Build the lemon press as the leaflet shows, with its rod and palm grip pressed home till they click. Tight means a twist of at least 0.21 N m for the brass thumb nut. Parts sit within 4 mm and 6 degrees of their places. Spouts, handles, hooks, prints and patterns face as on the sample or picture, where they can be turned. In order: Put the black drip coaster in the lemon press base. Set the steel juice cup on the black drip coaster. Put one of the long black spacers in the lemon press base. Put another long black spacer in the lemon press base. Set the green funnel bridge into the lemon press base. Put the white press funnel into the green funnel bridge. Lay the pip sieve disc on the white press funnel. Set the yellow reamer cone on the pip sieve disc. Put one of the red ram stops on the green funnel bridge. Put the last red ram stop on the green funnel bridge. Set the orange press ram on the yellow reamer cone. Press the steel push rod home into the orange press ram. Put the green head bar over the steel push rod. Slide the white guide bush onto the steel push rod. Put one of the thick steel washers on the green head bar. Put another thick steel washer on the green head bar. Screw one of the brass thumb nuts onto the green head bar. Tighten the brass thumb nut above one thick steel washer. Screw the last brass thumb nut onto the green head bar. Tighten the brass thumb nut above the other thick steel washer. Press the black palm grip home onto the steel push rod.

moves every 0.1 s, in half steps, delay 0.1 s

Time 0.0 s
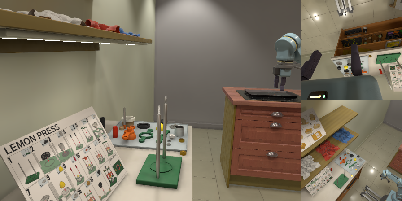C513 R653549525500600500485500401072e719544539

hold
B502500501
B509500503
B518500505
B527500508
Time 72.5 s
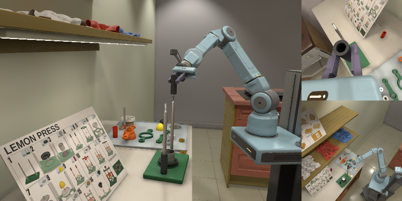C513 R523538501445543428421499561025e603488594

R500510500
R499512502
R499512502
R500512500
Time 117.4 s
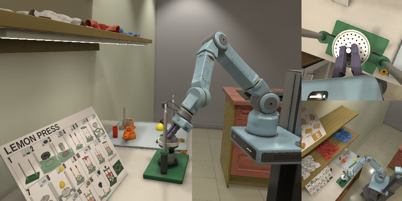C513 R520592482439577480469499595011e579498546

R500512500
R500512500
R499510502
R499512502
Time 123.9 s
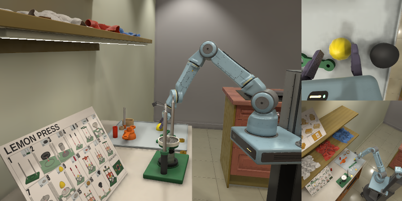C513 R516620605453589500499500600066e585507603

hold
R500500500
R500500500
R500500500500500500480
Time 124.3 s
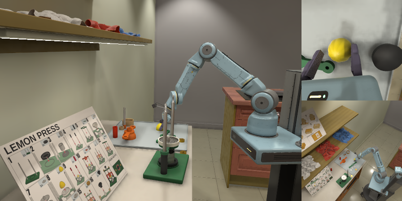C513 R516622604453588500499500600066e585508605

hold
hold
hold
hold
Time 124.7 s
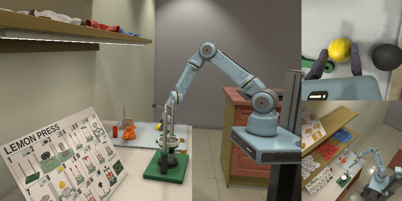C513 R516622604453588500499500600052e585508605

R500500500500500500492
hold
hold
R500498500
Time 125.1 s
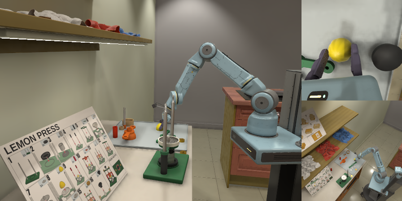C513 R516622604453588500499500600051e585508605

R501484498
R501468496
R504448487
R509436471
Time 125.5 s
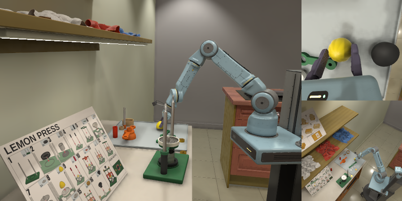C513 R517617604453588500499500600051e585505602

R519440443
R525450418
R528452408
R529452404498502499500
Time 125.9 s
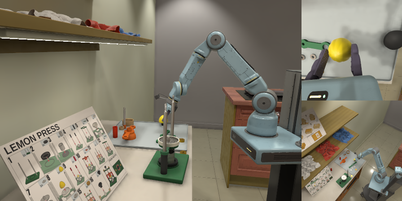C513 R521604590453588500499500600051e590493587

R528456408
R526460416
R522464427
R519468437
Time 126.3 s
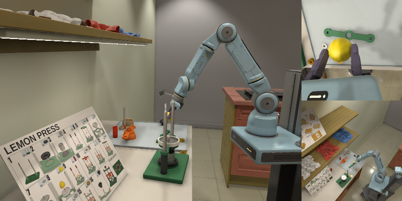C513 R527594570453588499500501600051e597484569

R516472444
R516474446
R516474446
R515474448500502500500
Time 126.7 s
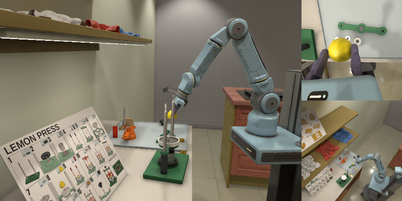C513 R530588557453588499500501600051e604479552

R516474446
R516474446
R516474446
R516474446
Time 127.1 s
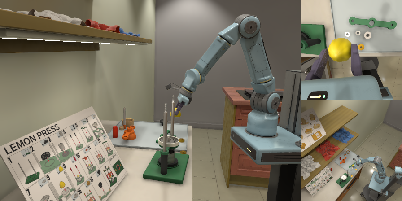C513 R534582546453588500501501600051e612477539

R516474444
R517474442
R517472440
R518470439
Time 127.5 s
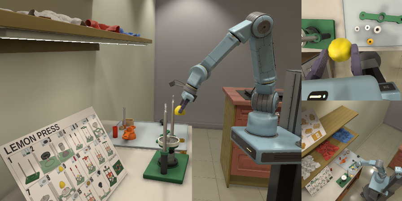C513 R537577535453588500501501600051e621476528

R519468435
R521466431500502500500
R524462421
R525460411
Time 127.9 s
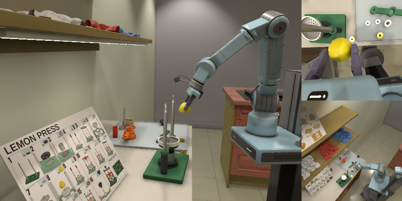C513 R542568519453588500502501600051e632477518

R523460404e562534419
R517468398e556554399
R498494403502502501500e528570396
R471532423e489584398
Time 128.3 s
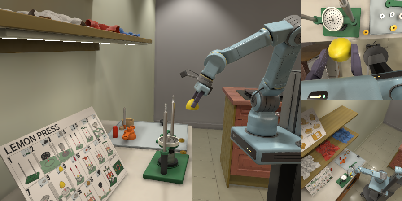C513 R546561497453588500502501600051e645484501

R448562447e458586410
R439578469e436572439
R437580488e427554466
R440570497498500499500e428542483
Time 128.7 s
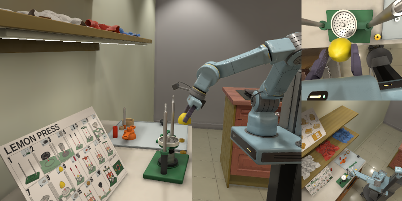C513 R535574487453588502503500600051e639502482

R451554503
R462532506
R477516507
R491506503
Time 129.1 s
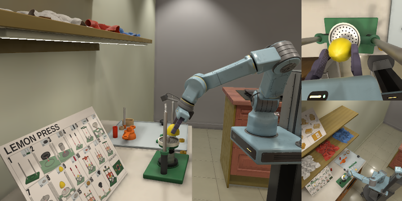C513 R525584487453588501503500600051e626510479

hold
R500500500
hold
R497502501
R493502502
R491504503499500502500
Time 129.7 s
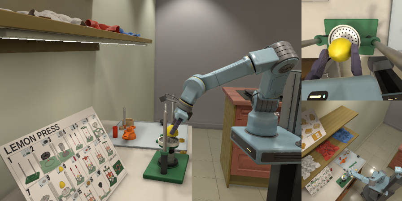C513 R524585487453588501503500600051e624510479

R491504503
R491506501501500503500
R494508500
R496510499
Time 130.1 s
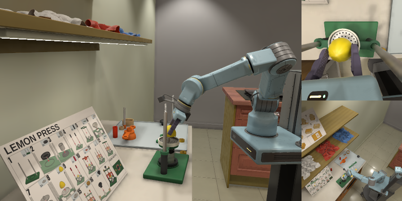C513 R522586488452588501503500600051e622511479

R496510499
R496510499
R498510499
R500510500
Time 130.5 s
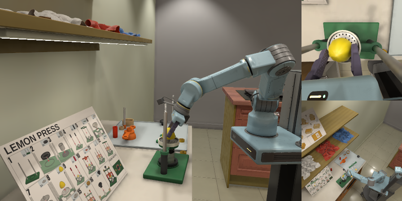C513 R521588487452588502503500600051e621513478

R502512501
R501512503
R501510503
R501510503
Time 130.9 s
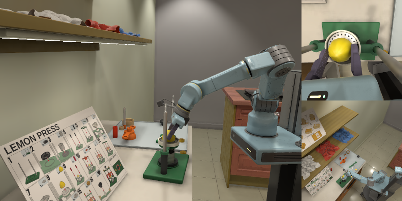C513 R521590488452588502503500600051e621514478

R501512503
R499510502
R500510500
R500514500
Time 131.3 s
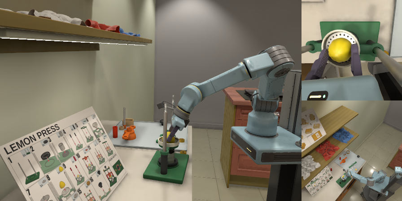C513 R521593488452588502503500600051e620514478

R500500500
hold
R498498499
hold
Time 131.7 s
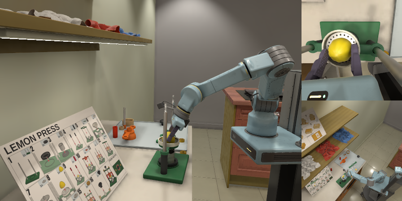C513 R521593488452588502503500600051e620514478

hold
hold
R500498500500500500510
R500498500500500500505
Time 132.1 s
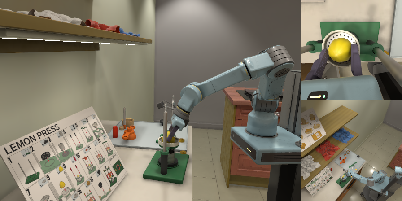C513 R521593488452588502503500600051e620514478

hold
hold
R500498500
R501486503
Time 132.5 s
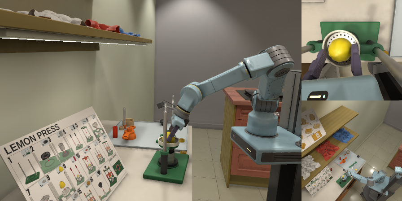C513 R521592488452588502503500600056e620514478

R501470504
R501454503
R501440498500498500500
R505424497499496502500
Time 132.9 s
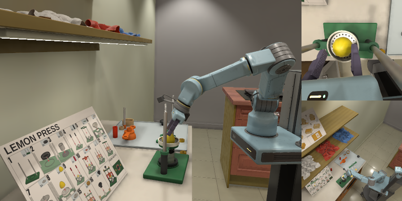C513 R521584489452588501503500600056e622511479

R509412499499494504500
R513404498498492506500
R514400496498492506500
R514398496498490506500
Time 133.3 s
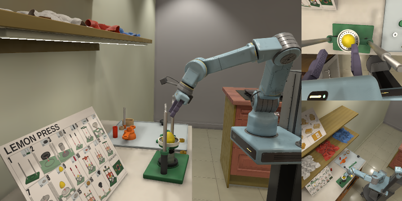C513 R524564488449586498498501600056e628502484

R509400497498488508500
R497402501495486509500
R482416505494482511500
R449466513495476515500
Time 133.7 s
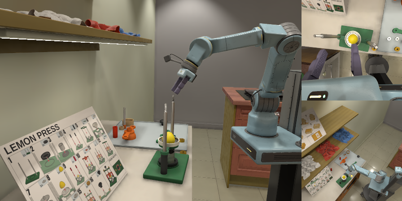C513 R525542488444582490487504599056e634492493

R425522517492474516500
R418556519493478515500
R424568519494482513500
R429572519494482511500
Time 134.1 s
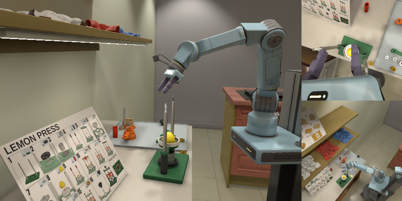C513 R509547491439575476470506595056e622488502

R429574519496482511500
R426576520496482513500
R427574518494482511500
R426574520494482511500
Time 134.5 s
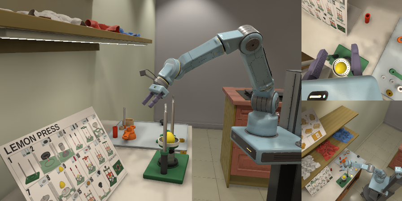C513 R493563495436569465457505590056e603493510

R429574519494482511500e414562518
R429574519494484511500
R429574519494484511500
R428576521494482513500
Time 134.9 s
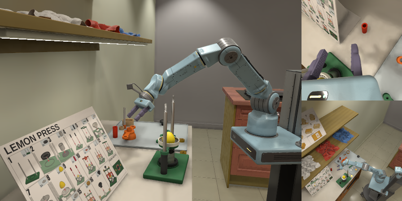C513 R478578499436563455445504583056e584506514

R429574519494482513500
R431572519494482511500
R432570520495484509500
R442564517495486509500
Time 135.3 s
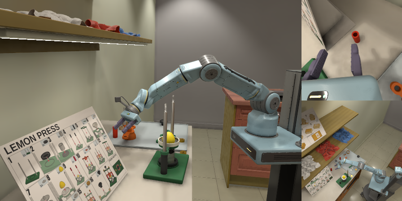C513 R462594503438555444434502575056e567524522

R452552512497488510500
R463540509498490508500
R472532510497492503500
R485518506
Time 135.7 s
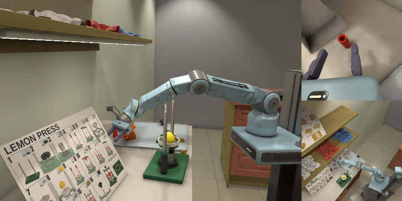C513 R452604506441551437427500569056e557543530

hold
R500500500
hold
R498504499500500500483
